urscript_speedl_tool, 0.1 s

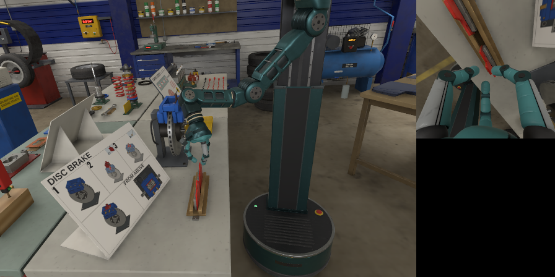R -64 526 868, 0 100 0, -46 0 89, 28, tips 0 -23 153, 19 11 152, -20 11 152. Base. Camera 656, -3 45 89, 100 6 0

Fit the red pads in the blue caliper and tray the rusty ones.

speedl(in_tool([0.004, 0.008, 0.012, 0.00, 0.00, 0.00]), a=5)
rq_move(206)
set_thumb([0.000, 0.000, 0.000])
set_index([0.000, 0.000, 0.000])
set_middle([0.000, 0.000, 0.000])
set_base([0.000, 0.000, 0.00])
